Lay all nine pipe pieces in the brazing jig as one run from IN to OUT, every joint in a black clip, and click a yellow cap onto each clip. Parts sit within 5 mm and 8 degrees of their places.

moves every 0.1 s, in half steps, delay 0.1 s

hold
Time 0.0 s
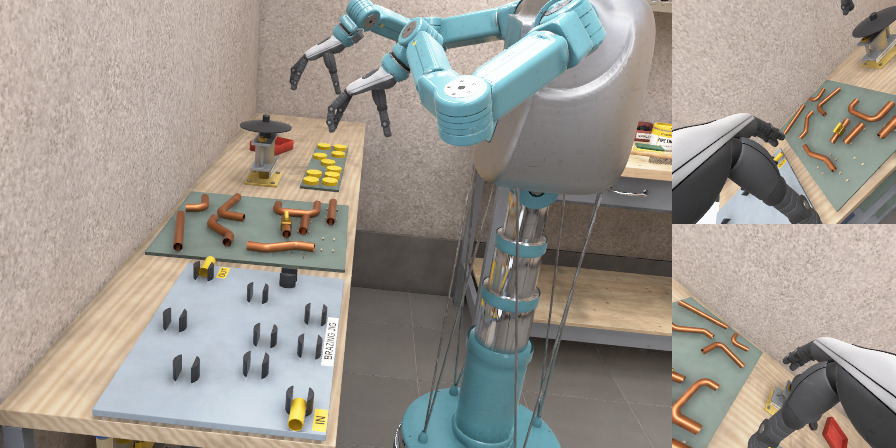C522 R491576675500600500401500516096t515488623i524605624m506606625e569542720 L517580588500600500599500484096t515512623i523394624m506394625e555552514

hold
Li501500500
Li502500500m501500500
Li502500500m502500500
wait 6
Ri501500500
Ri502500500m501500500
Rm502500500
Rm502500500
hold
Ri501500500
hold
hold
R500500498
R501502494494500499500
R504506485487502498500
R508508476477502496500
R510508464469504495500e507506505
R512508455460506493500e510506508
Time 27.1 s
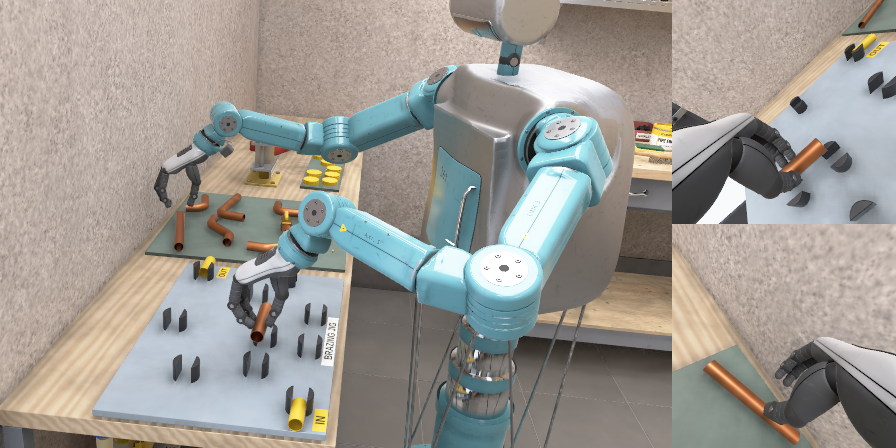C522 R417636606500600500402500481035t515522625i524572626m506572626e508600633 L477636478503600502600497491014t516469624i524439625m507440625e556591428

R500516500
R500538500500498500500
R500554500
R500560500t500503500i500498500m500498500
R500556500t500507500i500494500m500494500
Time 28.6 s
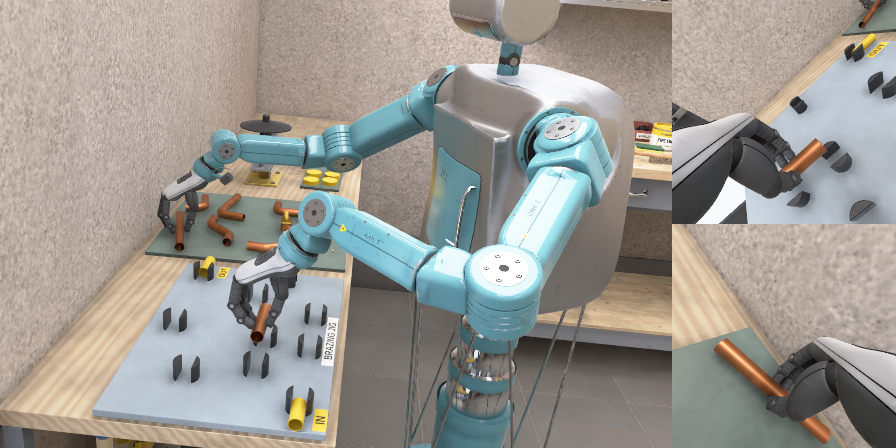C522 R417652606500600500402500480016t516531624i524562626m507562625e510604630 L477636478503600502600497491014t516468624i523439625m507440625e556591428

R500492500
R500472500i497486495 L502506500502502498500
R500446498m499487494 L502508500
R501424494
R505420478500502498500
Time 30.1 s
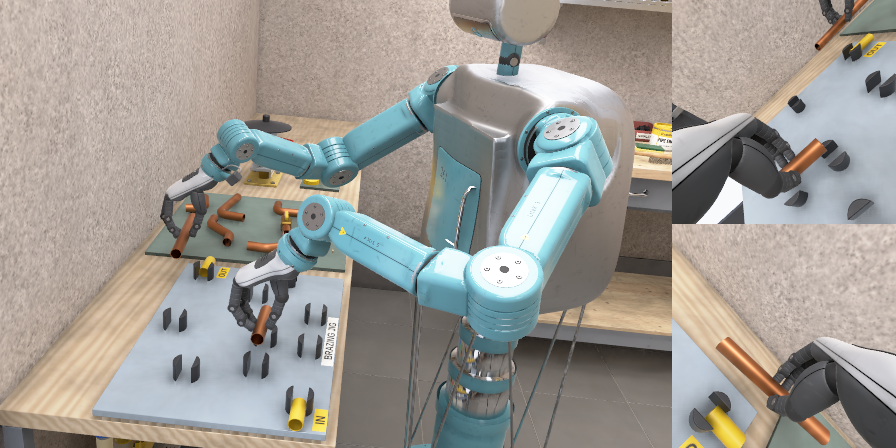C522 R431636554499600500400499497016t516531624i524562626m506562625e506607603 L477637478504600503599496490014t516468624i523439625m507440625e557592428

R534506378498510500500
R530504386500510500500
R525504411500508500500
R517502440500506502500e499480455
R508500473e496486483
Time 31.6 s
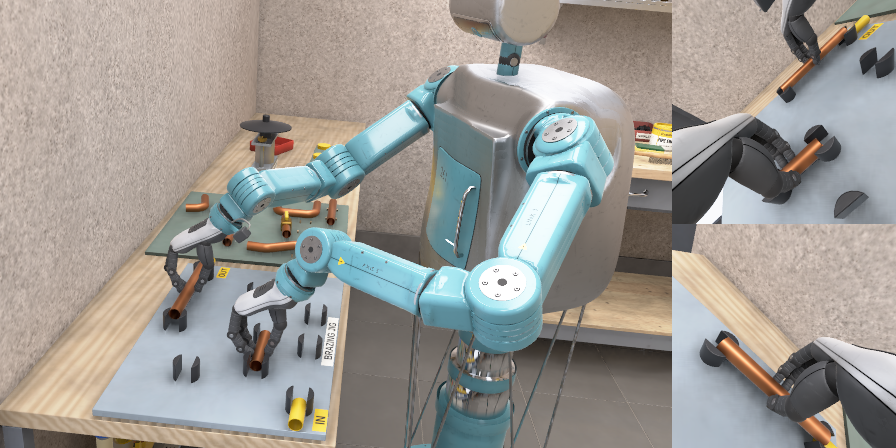C522 R439649524498600500400498504016t516531624i524562626m506562625e508605583 L477650477504600504599497489014t516468624i523439625m507440625e559597429

hold
hold
R500502502502500498500t501520493i499489496m500491496 L500502500499500504500t499486495i500506498m499509496
R499504504t500507498i500496499m500497499 L500502502499500506500t500495499i500502500m500503499
Rt500499500i500501500m500501500 L500502502t500501500i500499500m500499500
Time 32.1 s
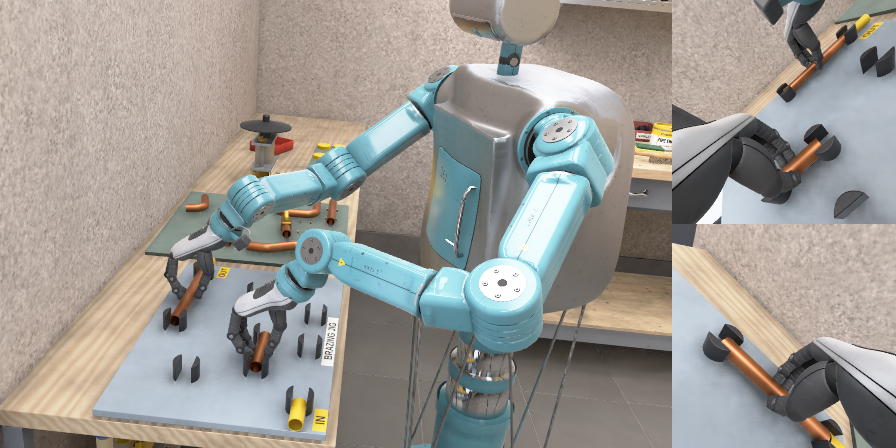C522 R439651524498600501400498504016t516531624i524562626m506562625e508605583 L477650478502600503599498489015t515469624i524439625m507439625e559597429

R502500502t500499500m500501500 Lt500501500i499498500
Rt500499500i499502500m500502500 Lt500501500i500498500m500498500
R500496500t500498500i500502500m500502500 L500496500t500502500i500497500m500497500
R500476500t500495500i500506500m500506500 L500476498498500502500t500505500i500494500m500492500
R500450502t500492500i500508500m500508500 L500452498t500508500i500492500m500491500
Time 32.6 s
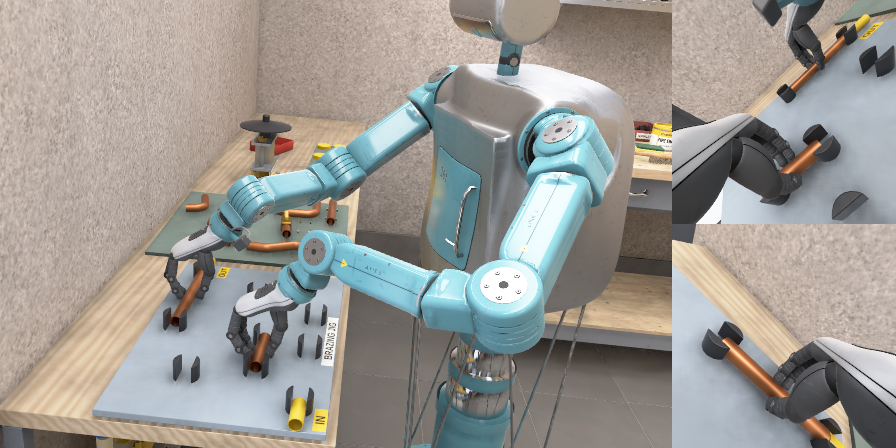C522 R440651524498600501400498504022t515528624i524565626m506565626e508605583 L477650478501600503599499489021t515472624i523436625m507436625e559597429

R500428510500498500500t500494500 L500438500498500502500t500506500
R501422525500492498500 L500440502498500502500m499496500
R500440557500484498500 L500462500
R501468590500476498500e491512600
R502492613500472498500e502518625
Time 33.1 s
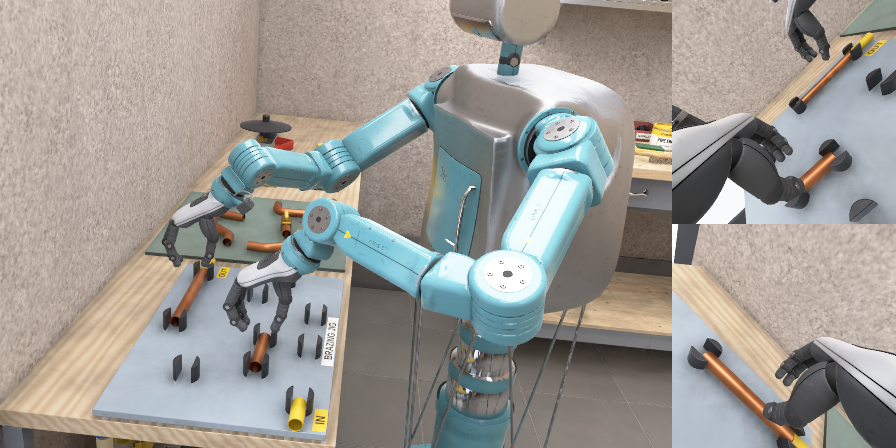C522 R440634533499600501400499496036t515521624i524573626m506572626e504604596 L477637477500600501599501489036t515478624i523428625m506427625e558593427

R502504623500468498500e515514630
R502508625500468500500e524508628
R502506625500468500500
R504506626500466498500
R502506625500466498500
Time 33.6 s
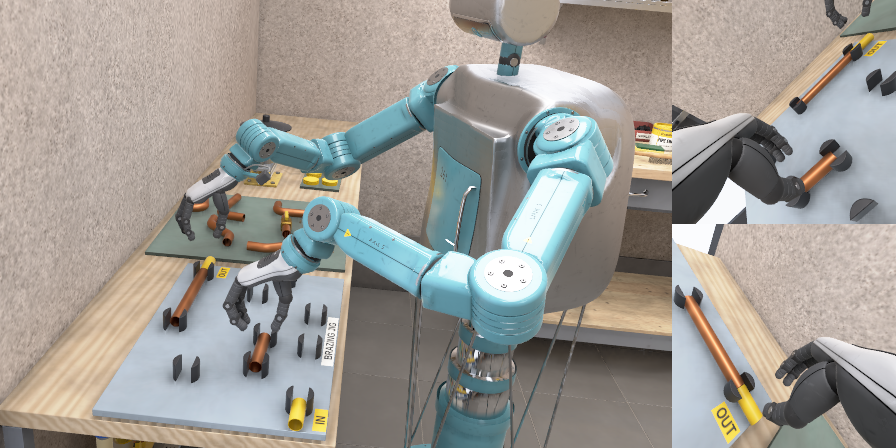C522 R440635562499600501404499471036t515521624i524573626m506572626e508606623 L477637478500600501599500489036t515478624i523428625m506427626e558593427

R502506625500468498500
R502506625500468498500
R502506625498468498500
R503506619498468498500
R502504597500474500500
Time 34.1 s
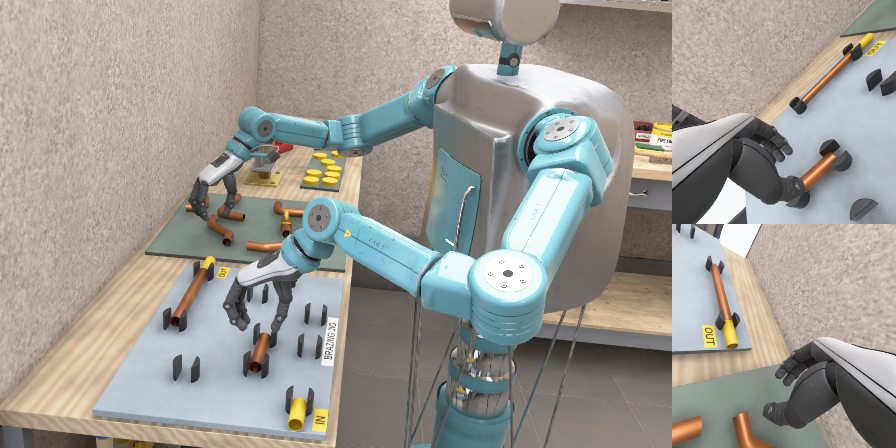C522 R440636598500600500419500441036t515521624i524573626m506572626e520597652 L477637478500600501599500489036t515478624i523428625m506427626e558593427

R502504568500482500500
R501502535 L500500500
hold
R500500500
hold
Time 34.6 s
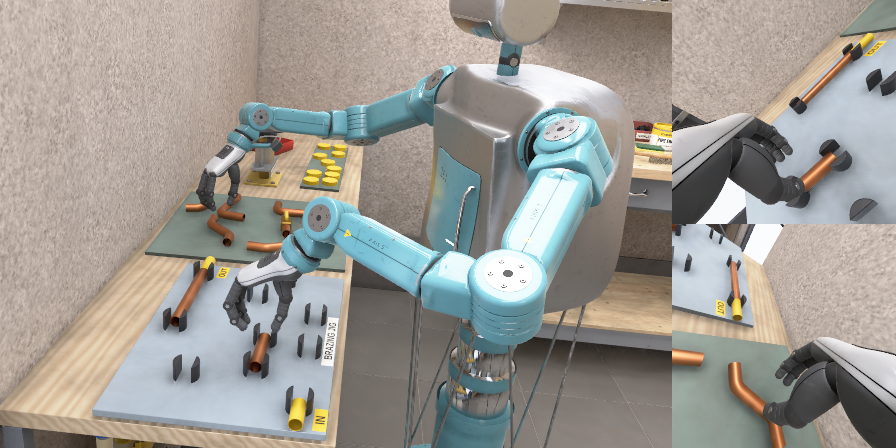C522 R440637610500600500426500433036t515521624i524573626m506572626e522595656 L477637478500600501599500489036t515478624i523428625m506427626e558593427

R500500498500498500500
hold
hold
hold
R500524500
R500546502500502500500
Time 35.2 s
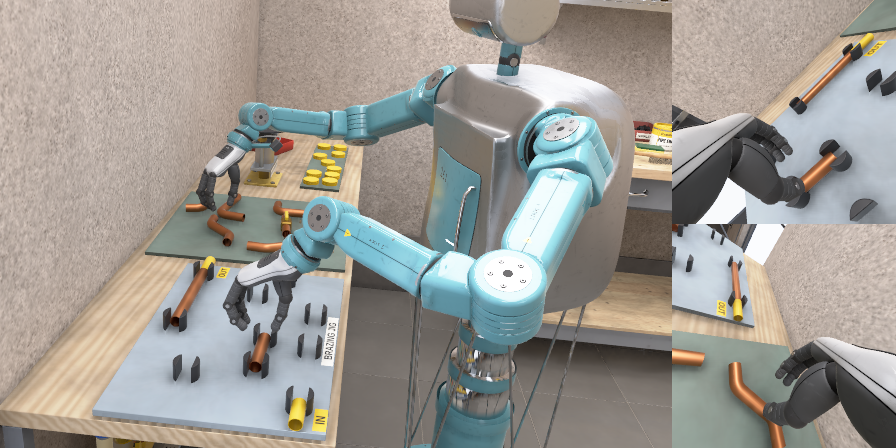C522 R440637610500600500426500432036t515521624i524573626m506572626e522595655 L477637478500600501599500489036t515478624i523428625m506427626e558593427

R500560502
R500562502t500504500i500496500m500496500
R500554500t500506500i500494500m500494500
R502540500i500494500
R500520500t500505500i500493500m500494500
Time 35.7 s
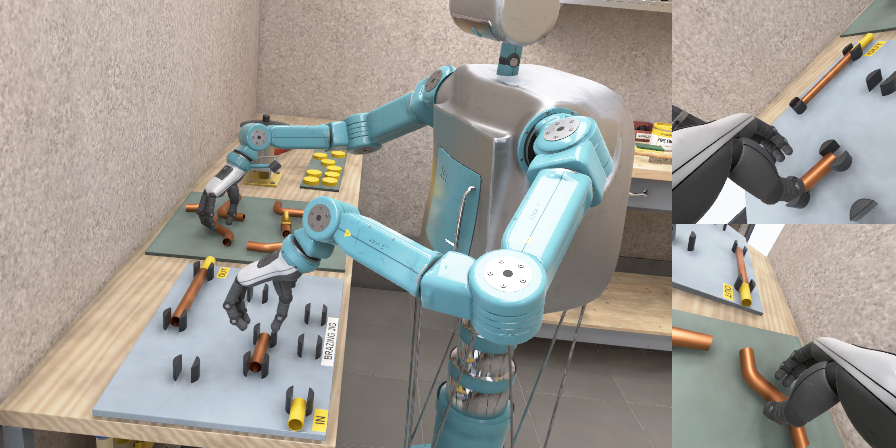C522 R440652611500600500426500433028t515525624i524568626m506568626e524600652 L477637478500600501599500489036t515478624i523428625m506427626e558593427

R500508500t500504500i500493500m500494500
Rt500504500i500493500m500494500
Rt500504500i500498499m500494499
Rt500508498i499495498m500496498
Rt501517495i499492497m500494497
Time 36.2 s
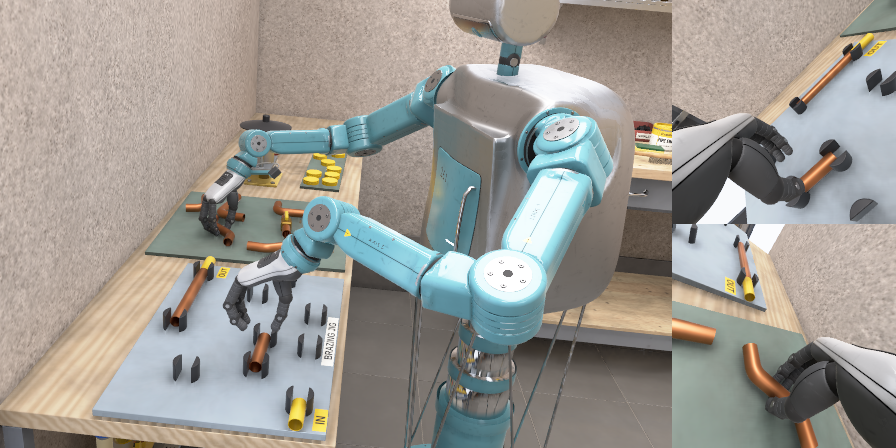C522 R440653610500600500426500433018t515528625i524562626m506562626e524601652 L477637478500600501599500489036t515478624i523428625m506427626e558593427

Rt502523491i498489496m499491495
Rt502522492
Rt502522492i498487496m499489495
R500484500
R500460500
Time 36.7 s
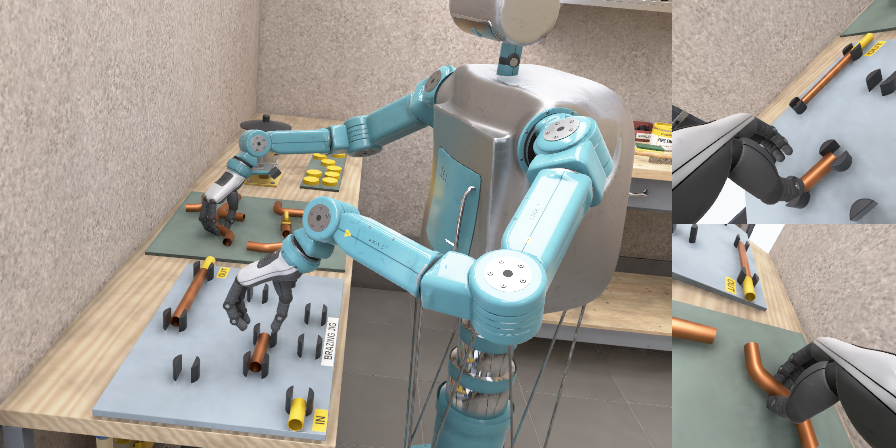C522 R440653611500600500426500433016t515530624i524561625m506562625e524600653 L477637478500600501599500489036t515478624i523428625m506427626e558593427

R499432496
R497414487500502498500
R491420463500508498500
R487450426500514500500
R482482392500520500500
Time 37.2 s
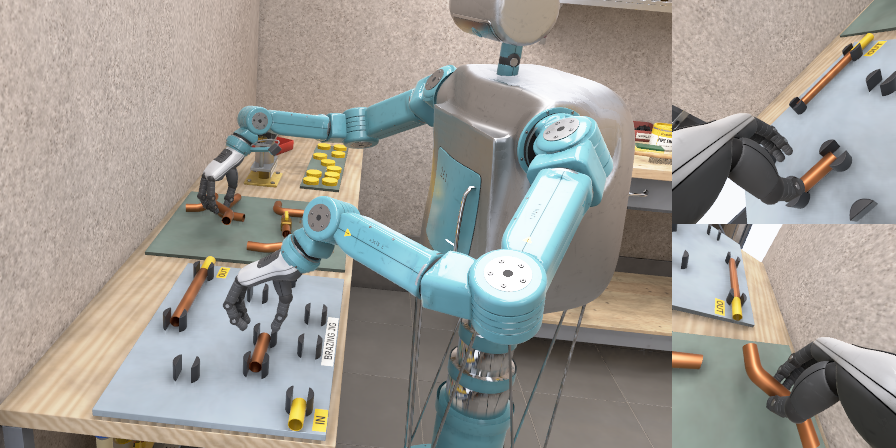C522 R439636605500600500423500436016t515530624i524561626m506561625e519596652 L477637478500600501599500489036t515478624i523428625m506427626e558593427

R480500375500524500500
R477508366500526500500
R477510366500526502500
R480510381500524502500
R487508409500518502500
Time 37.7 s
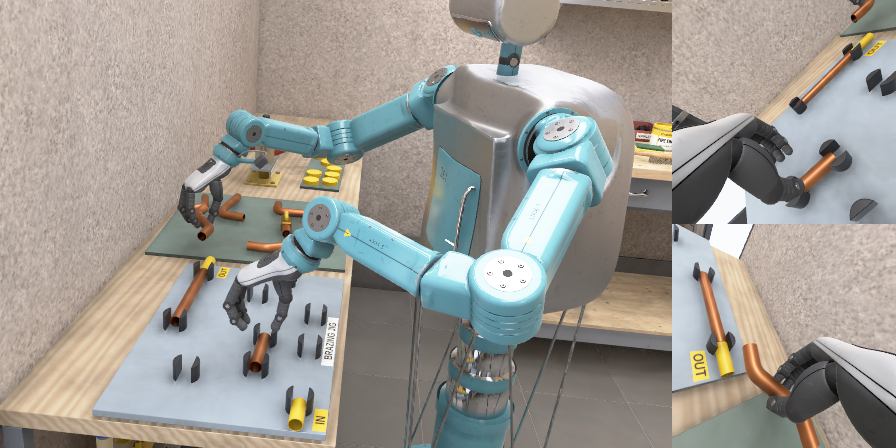C522 R434637572501600500411501454016t515530624i524561626m506561625e508603628 L477637478500600501599500489036t515478624i523428625m506427626e558593427

R492504443500510500500
R497502477500504500500
hold
hold
R500500500
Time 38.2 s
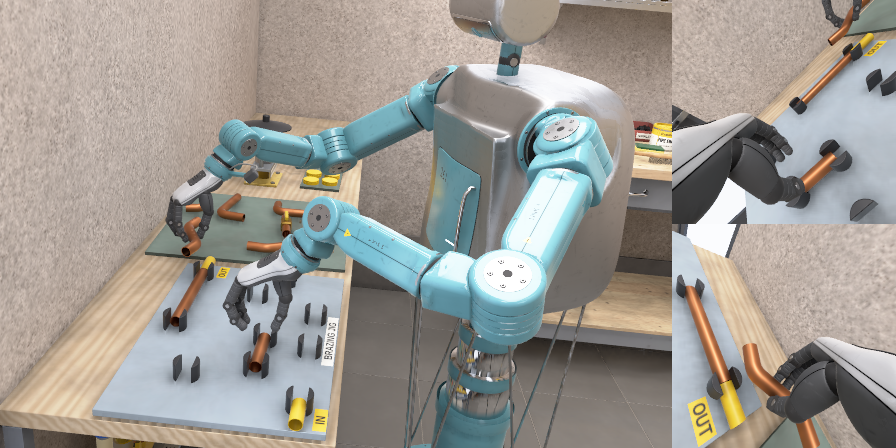C522 R433638562500600500408501460016t515530624i524561626m506561625e506604621 L477637478500600501599500489036t515478624i523428625m506427626e558593427

B500501501
B501507510
B502519526
B504531542
B504541555
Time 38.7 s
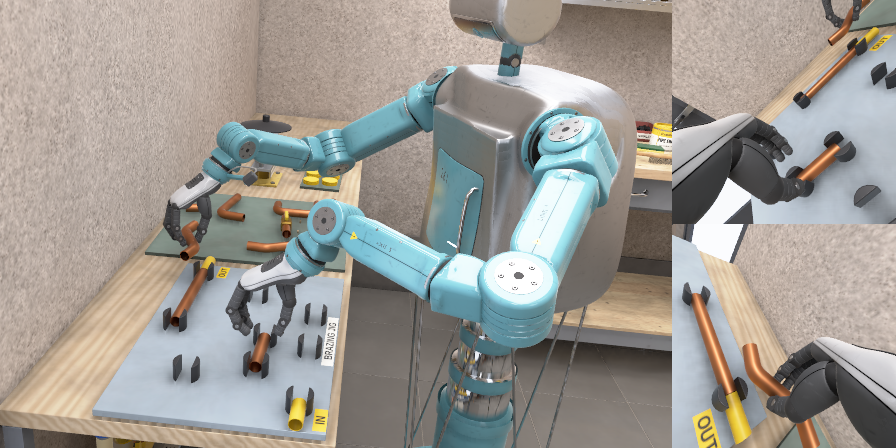C522 R433638549500600500410500456016t515530624i524561626m506561625e502604607 L482637467500600500600500494036t515478624i523428625m506427626e568593418

B504546561
B504546561
B504541555
B503532544
B502520528
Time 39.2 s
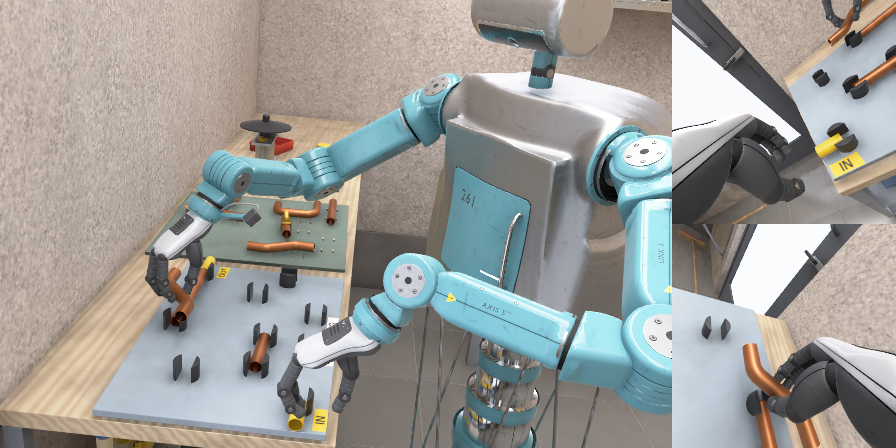C522 R440638494500600501421501438016t515530624i524561626m506561625e496604570 L505637423499600501599501515036t515478624i523428625m506427626e595593395

B501507511
hold
hold
hold
hold
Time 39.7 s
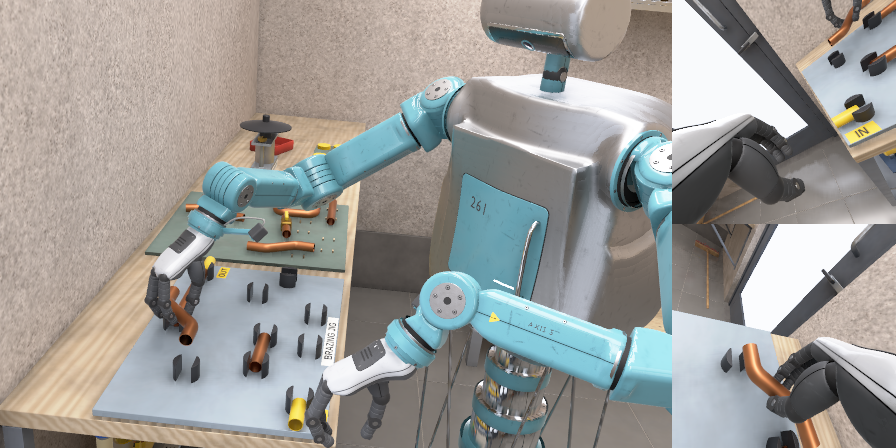C522 R443638482500600500424500435016t515530624i524561626m506561625e496604560 L511637415499600501598500519036t515478624i523428625m506427626e603593391

hold
hold
R501520498496500500500
R500540496493500501500
R499550497
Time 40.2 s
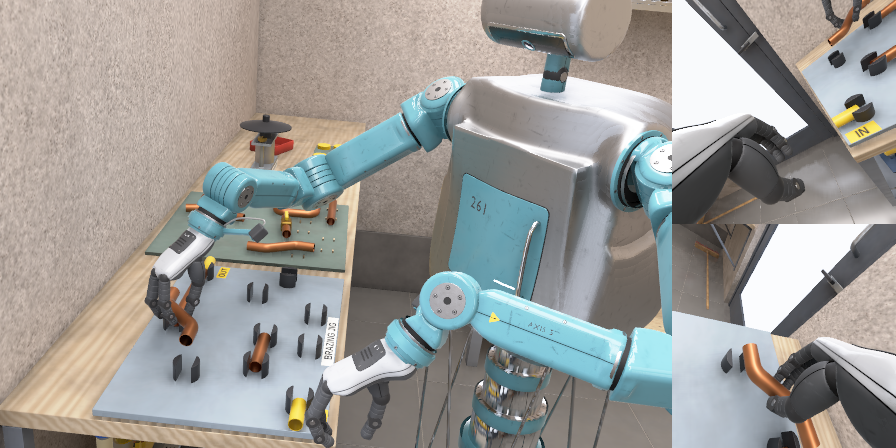C522 R444639481500600499424500435016t515530624i524561626m506561625e496604560 L511637414499600501598500520036t515478624i523428625m506427626e603593391

R501548498497500501500
R501544498
R500536500
R500520500
hold
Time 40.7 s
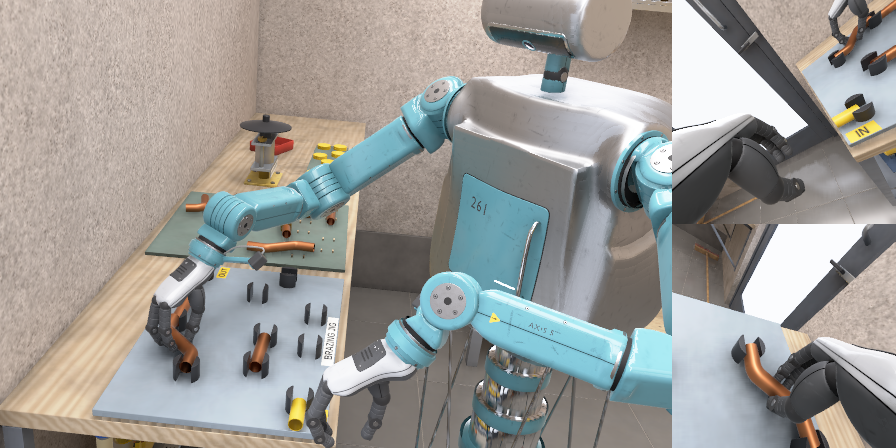C522 R444651480500600497424498435016t515530624i524561626m506561625e500609560 L511637414499600501598500520036t515478624i523428625m506427626e603593391

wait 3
R499500502
Rm500490496
R499500502
hold
hold
R501500503499498497500t501512497i499493498m500495498 L489500519500512500500
